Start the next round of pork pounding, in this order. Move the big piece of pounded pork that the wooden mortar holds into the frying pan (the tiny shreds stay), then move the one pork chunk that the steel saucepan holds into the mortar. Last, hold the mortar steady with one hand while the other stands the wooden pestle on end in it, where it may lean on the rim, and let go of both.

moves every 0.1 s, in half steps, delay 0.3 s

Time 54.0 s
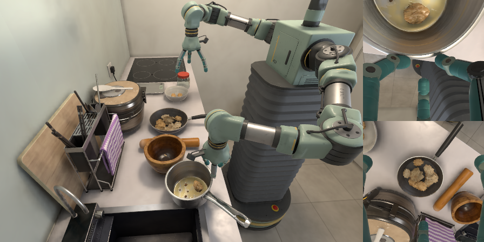C537 R512589482500600500507500400142t500418647i571541647m429541647e542537546 L529638364504599514424494565038t500527647i523484647m477487646e595576333

L490482500490494502500
Li499501499
Li498501499
hold
Li497500499
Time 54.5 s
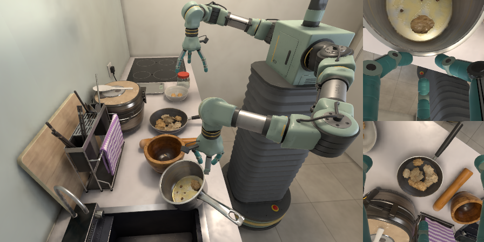C537 R512589482500600500507500400142t500418647i571541647m429541647e542537546 L524633362500600501419500559038t500527647i525489647m477487646e589571336

hold
Li497499499
Li500499500
L502498501i501498501
hold
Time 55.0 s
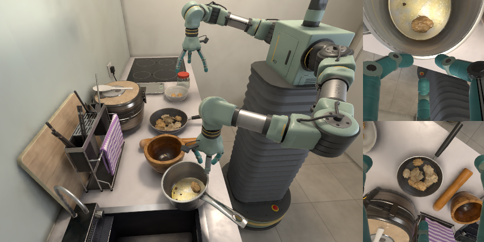C537 R512588482500600500507500400142t500418647i571541647m429541647e542537546 L524633363500600500419500559036t500527647i522488646m477487646e589571336

hold
hold
hold
hold
hold
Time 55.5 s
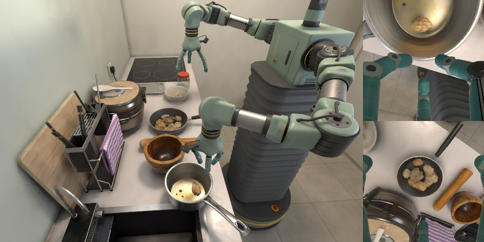C537 R512589482500600500507500400142t500418647i571541647m429541647e542537546 L523633362500600500419500559037t500527647i523487647m477487646e589571336

hold
hold
hold
hold
hold
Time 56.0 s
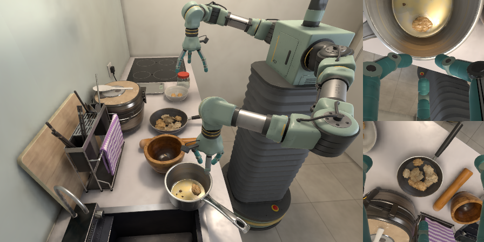C537 R512589482500600500507500400142t500418647i571541647m429541647e542537546 L524633362500600500419500559037t500527647i523487647m477487646e589571336

hold
hold
hold
hold
hold
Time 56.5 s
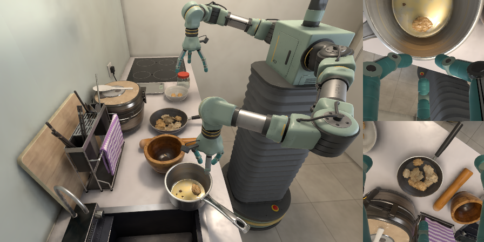C537 R512588482500600500507500400142t500418647i571541647m429541647e542537546 L524633362500600500419500559037t500527647i523487647m477487646e589571336

hold
hold
L499496502
L482496493500502500500
L459498484500506500500
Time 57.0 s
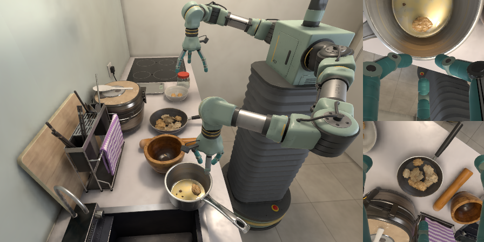C537 R512589482500600500507500400142t500418647i571541647m429541647e542537546 L524633362500600500419500559037t500527647i523487647m477487646e589571336

L432498472499508502500
L417498465499510502500
L423496467499510502500
L439498476499508502500
L466496488
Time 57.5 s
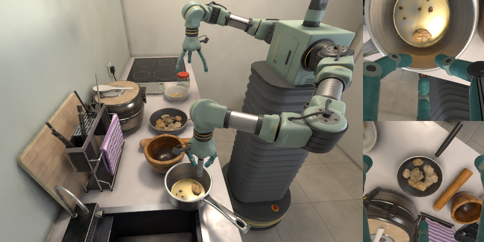C537 R512588482500600500507500400142t500418647i571541647m429541647e542537546 L515633359500600500421500562037t500527647i523487647m477487646e585571339

hold
hold
L503496503
hold
Lt500490500i498501500m491494500
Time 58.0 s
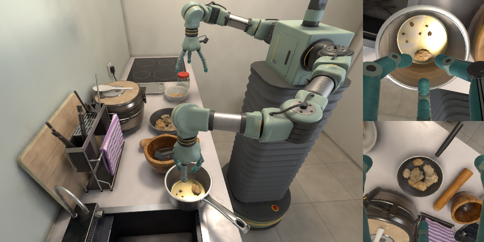C537 R512589482500600500507500400142t500418647i571541647m429541647e542537546 L505634354500600500424500565037t500527647i523487647m477487646e575570346

Lt500490501m486491503
Lt500489500m485491502
Lt500492499m485491501
Lt500495499m484491500
Lm484491499
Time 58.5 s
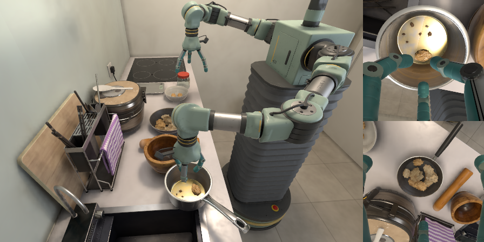C537 R512589482500600500507500400142t500418647i571541647m429541647e542537546 L504634354500600500424500565038t500518647i522488647m467481648e575570346

Lm484491498
Lm487493498
Lm491495499
hold
hold
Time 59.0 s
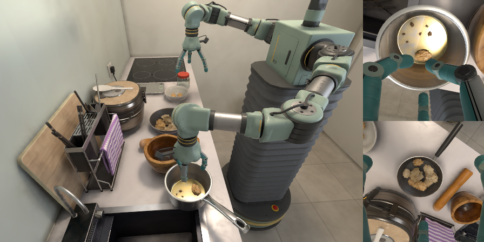C537 R512588482500600500507500400142t500418647i571541647m429541647e542537546 L505634354500600500424500565052t500512646i521488647m443467648e575570346

hold
hold
hold
L502496501
L500498500
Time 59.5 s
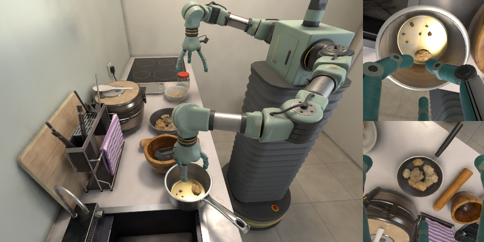C537 R512588482500600500507500400142t500418647i571541647m429541647e542537546 L504634354500600500424500565057t500512646i521488647m437464647e575570346

hold
hold
hold
L501518498
L500542497500502500500
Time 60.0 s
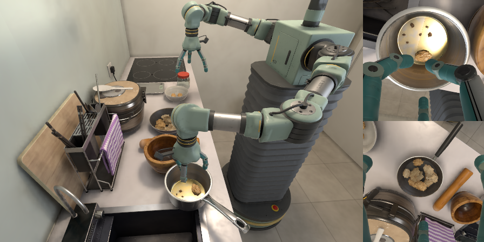C537 R512589482500600500507500400142t500418647i571541647m429541647e542537546 L504634354500600500424500565057t500512646i521488647m437464647e575570346

L498570496
L498586499
L500592500
L503590503
L504574501
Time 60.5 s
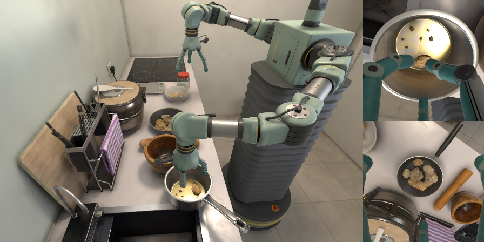C537 R512588482500600500507500400142t500418647i571541647m429541647e542537546 L504642353500600500425500566057t500512646i521488647m437464647e574574347

L505556504
L503540503
L503532503
L503518503
hold
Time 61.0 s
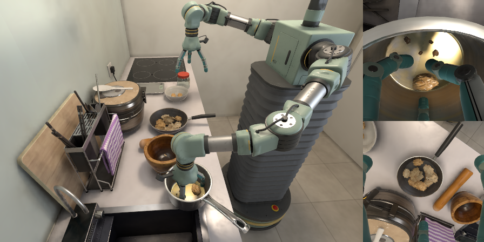C537 R512589482500600500507500400142t500418647i571541647m429541647e542537546 L503661353500600500425500566057t500512646i521488647m437464647e573585352

L503498503
hold
hold
hold
hold
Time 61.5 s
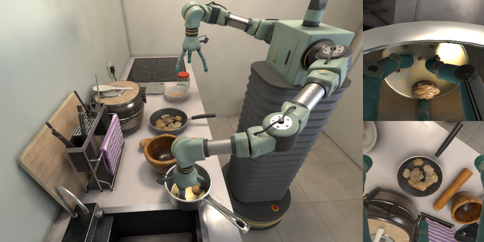C537 R512588482500600500507500400142t500418647i571541647m429541647e542537546 L503664353500600500425500566057t500512646i521488647m437464647e572586353

L506498505t500509500i497502500m504503500
L509500505m510506500
L513500506m510506500
L513500506m510505500
L513500506m510505500
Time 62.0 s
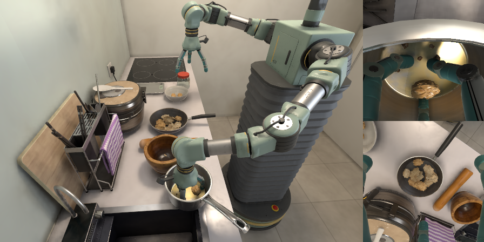C537 R512589482500600500507500400142t500418647i571541647m429541647e542537546 L504664353500600500425500566057t500517646i520489647m439465647e572586353

L513502506m510506500
L513502506m510506500
L515502507m510506500
L515502507m510506500
L513502506m510506500
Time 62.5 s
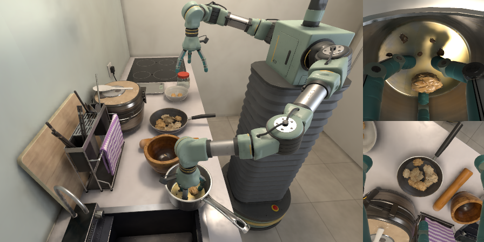C537 R512588482500600500507500400142t500418647i571541647m429541647e542537546 L506665354500600500425500566047t500521646i518490646m455474647e574587352

L513502506m510506500
L513502506m510506500
Lm511506500
Lm511507500
Lm511507500
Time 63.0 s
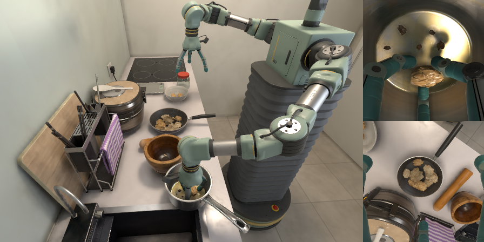C537 R512588482500600500507500400142t500418647i571541647m429541647e542537546 L508665355500600500425500566037t500521646i518490646m467480647e576587350

Lt500497499i496501499m503502499
Lt500493498i492504497m506504497
Lt500490497i489506496m508506496
hold
Li493504497m508506497
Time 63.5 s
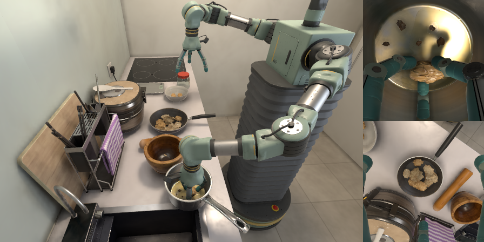C537 R512588482500600500507500400142t500418647i571541647m429541647e542537546 L509665355500600500425500566030t500521646i517490646m475485647e577587349

Lt500496499i497502499m505504499
Lt500497499i498501499m504503499
Lt500496499i497502499m505504499
Lm506504498
L504492501
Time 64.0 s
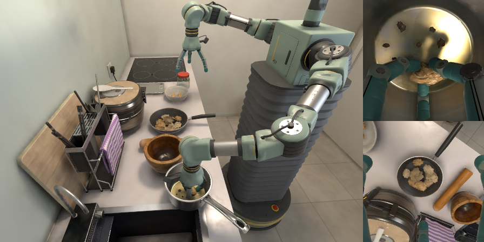C537 R512588482500600500507500400142t500418647i571541647m429541647e542537546 L509665355500600500425500566024t500517646i512493645m476485646e577587349

L504482501t500495498i496503498
L503466500
L502452501m506504498
L500432503
L500412503
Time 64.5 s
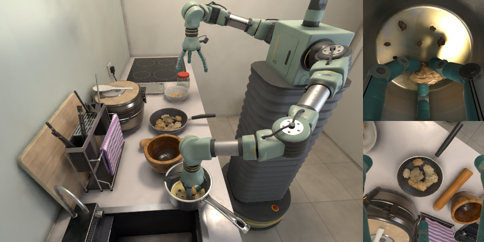C537 R512589482500600500507500400142t500418647i571541647m429541647e542537546 L509664355500600500425500566023t500517646i512493645m476486646e578586349

L497396500
L497390500
L497402500e493456496
L499420502e489466501
L500448503e492480504
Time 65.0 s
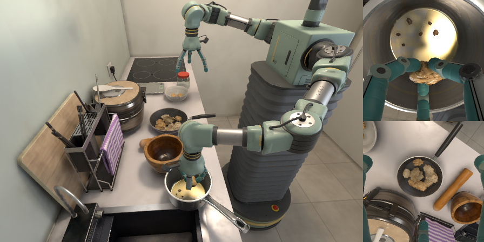C537 R512588482500600500507500400142t500418647i571541647m429541647e542537546 L508647355499600500425500566022t500516646i512493645m477486646e578578345

Le489494507
L503490503
hold
hold
L501496506
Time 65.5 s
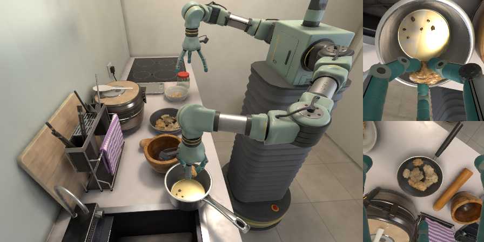C537 R512589482500600500507500400142t500418647i571541647m429541647e542537546 L508634354500600500425500566022t500516646i512493645m477486646e578571343

L492496516498508499500
L482496532497518500500
L469494550496528499500
L461494563496536499500
L453494573496542499500
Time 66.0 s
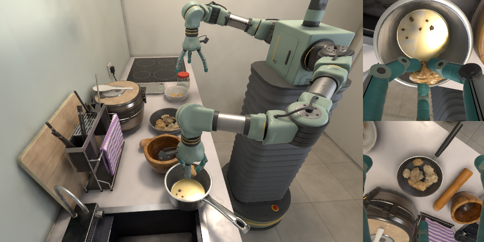C537 R512588482500600500507500400142t500418647i571541647m429541647e542537546 L507634356500600500426500568022t500516646i512494645m477486646e578571344

L450494576496544499500
L451494579497544500500
L451494579497544500500
L452494577497546500500
L452496577496546499500
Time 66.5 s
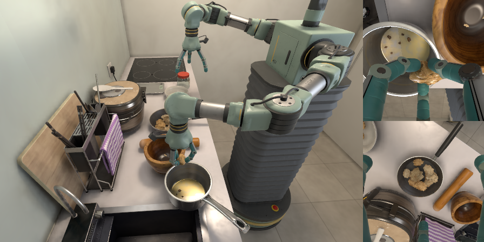C537 R512589482500600500507500400142t500418647i571541647m429541647e542537546 L496634372501600497452503588021t500516646i512494645m477486646e565569357

L453496573494544501500
L457500568494542501500
L470514548493540499500
L484528528491538498500
L494542511490536497500
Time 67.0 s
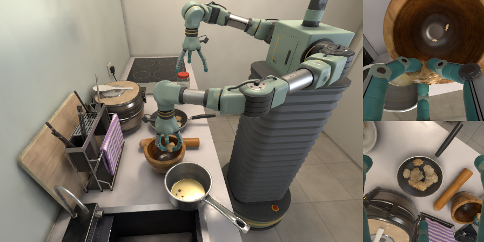C537 R512589482500600500507500400142t500418647i571541647m429541647e542537546 L485634387499600494482506598021t500516646i512494645m477486646e555568370

L500548503488534498500
L503550500488534498500
L503548500487534497500
L503542500487528497500
L501536498488522498500
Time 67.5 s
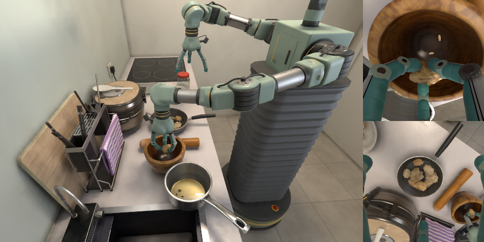C537 R512588482500600500507500400142t500418647i571541647m429541647e542537546 L482642391499599487510513599021t500516646i512494645m477486646e551571382

L501530498490516500500
L503528497490512500500
L504524498488510498500
L503524497488508498500
L503524497487508500500
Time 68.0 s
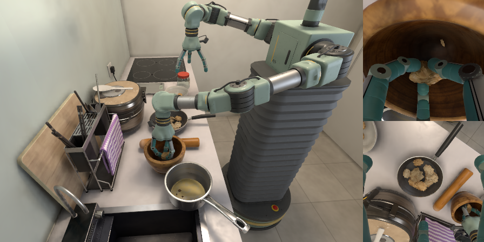C537 R512589482500600500507500400142t500418647i571541647m429541647e542537546 L481651391498598479529521593021t500516646i512494645m477486646e550576386

L504522498489508501500
L506514499
L506504499497502500500
hold
hold
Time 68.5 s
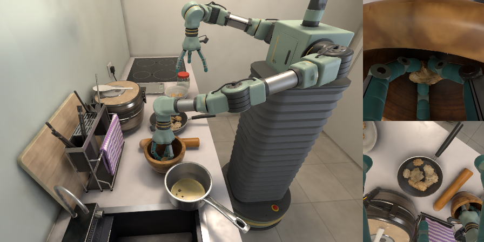C537 R512589483500600500507500400142t500418647i571541647m429541647e542537546 L480658390497595470535529589021t500516646i512494645m477486646e549580392

hold
hold
hold
L508496499
hold
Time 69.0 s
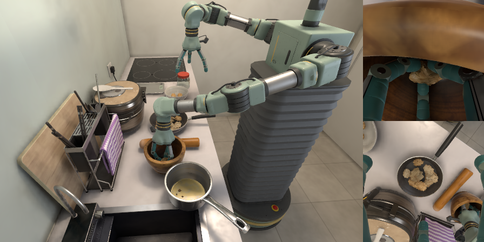C537 R512589482500600500507500400142t500418647i571541647m429541647e542537546 L480658389497595470536529589021t500515646i512494645m477486646e549580393

hold
hold
L506496499
hold
hold
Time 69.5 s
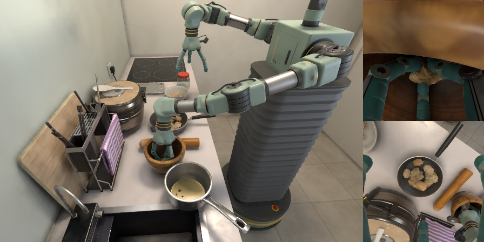C537 R512589482500600500507500400142t500418647i571541647m429541647e542537546 L481658389497595470536529589021t500515646i512494645m477486646e549580392

Lt500499499i498500499
Lt500505501i505497501m502502500
Lt500511501i511493502m500500501
Lt500511501i511493501m499500500
Lt500511501i508495501m499500500
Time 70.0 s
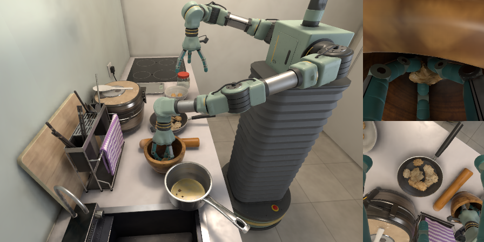C537 R512589482500600500507500400142t500418647i571541647m429541647e542537546 L481658389497595470536529589022t500516645i512493645m477486646e549580392

Lt500510502
Lt500509502
Lt500509503i503498501
L506498502t500509503i503498501
L506496502t500509503i504498501
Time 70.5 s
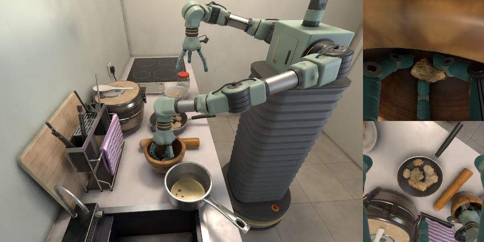C537 R512588482500600500507500400142t500418647i571541647m429541647e542537546 L481658389497595470535530589036t500525645i522487646m476486646e549580392

L506494502i504497501
L507492504t500508502
L507492504
hold
Lt500499500i498502499m501501500
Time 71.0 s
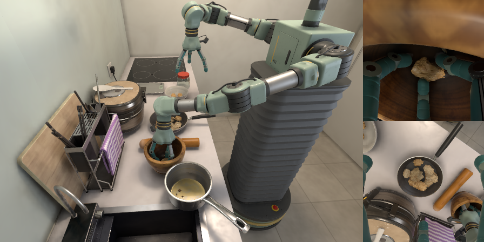C537 R512589482500600500507500400142t500418647i571541647m429541647e542537546 L481657389497595470535529589040t500529647i524486647m476486646e549580392

L506496499t500493498i492505497m506503498
Lt500491498i491505497m507504498
Lt500498500i501499501m498499501
hold
hold
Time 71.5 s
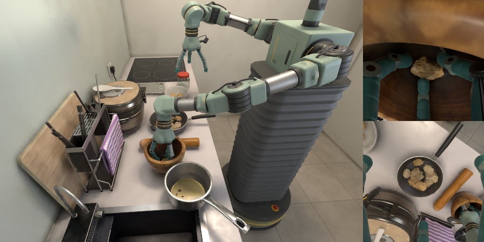C537 R512589482500600500507500400142t500418647i571541647m429541647e542537546 L481656390497595470536529589035t500528646i521488645m479488645e549579391

Li502499500
L504492501t500501500i502499500m498499500
L506480502508500499500
L507464504515500497500t500501500
L510446503523500498500
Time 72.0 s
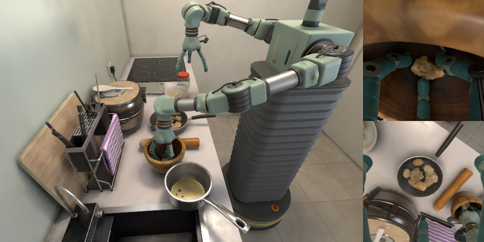C537 R512588482500600500507500400142t500418647i571541647m429541647e542537546 L481656389497595470536529589039t500528647i524486647m476486647e549579391

L512434505527500499500
L517412496528498500500
L524402486531494500500e522456433
L535412467532486503500e536472416
L546438450533478504500
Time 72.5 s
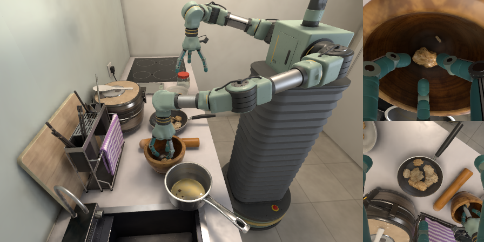C537 R512589482500600500507500400142t500418647i571541647m429541647e542537546 L482647390498599483536516592042t500529647i525485647m475485647e550574384

L552462437533472504500
L553472432533470504500
L552476434532470506500
L554478435530470507500
L552478437532470508500
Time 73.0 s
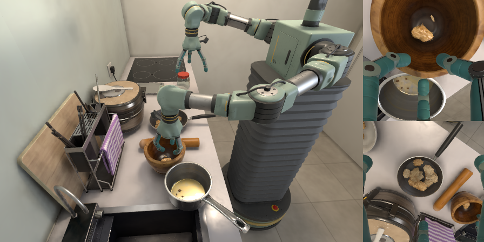C537 R512588482500600500507500400142t500418647i571541647m429541647e542537546 L490632382496600507522494597042t500529647i525485647m475485647e560568363

L552480437533468507500
L552482437533468507500
L554486438532470506500
L554488435532470506500
L554490438532470506500
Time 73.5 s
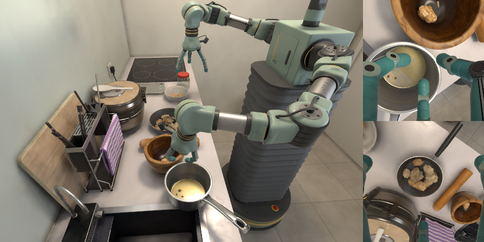C537 R512588482500600500507500400142t500418647i571541647m429541647e542537546 L500628367486594530500470595042t500529647i525485647m475485647e578571344

L552492437530468507500
L554496438530470507500
L552498437532470508500
L554502438533470507500
L554504438533468507500
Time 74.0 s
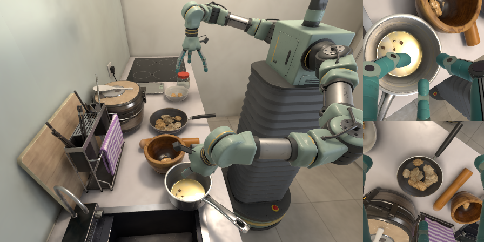C537 R512588482500600500507500400142t500418647i571541647m429541647e542537546 L512626351471583548478445581042t500529647i525485647m475485647e600575331

L553504440532468506500
L551502441530470507500
L549502444528472507500
L540502455523478506500
L530500467517484504500
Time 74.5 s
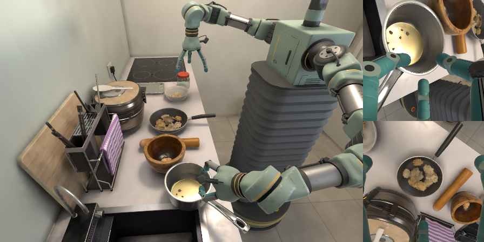C537 R512588482500600500507500400142t500418647i571541647m429541647e542537546 L522627339456569558466428560042t500529647i525485647m475485647e613575326

L517498486
L508498496504496501500
hold
hold
hold
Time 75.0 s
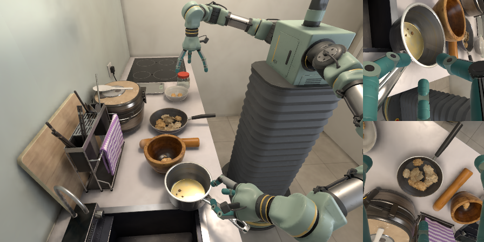C537 R512588482500600500507500400142t500418647i571541647m429541647e542537546 L528627330446559560461419544042t500529647i525485647m475485647e622575325

hold
hold
hold
L501498506
hold
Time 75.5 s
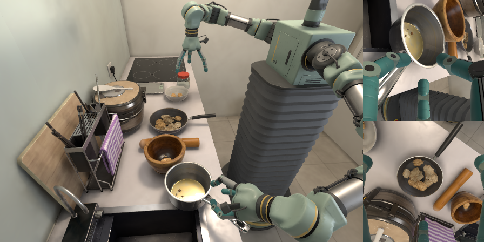C537 R512589482500600500507500400142t500418647i571541647m429541647e542537546 L528627330446558560461419544042t500529647i525485647m475485647e622575325

hold
hold
L503516505497500500500
L502540507497498500500
L502562510497498500500
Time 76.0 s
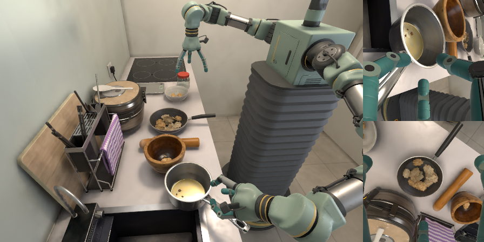C537 R512589482500600500507500400142t500418647i571541647m429541647e542537546 L528627330446559560461419544042t500529647i525485647m475485647e622575325

L501568508496498502500
L502562507
L503552505
L505542504
L502536504
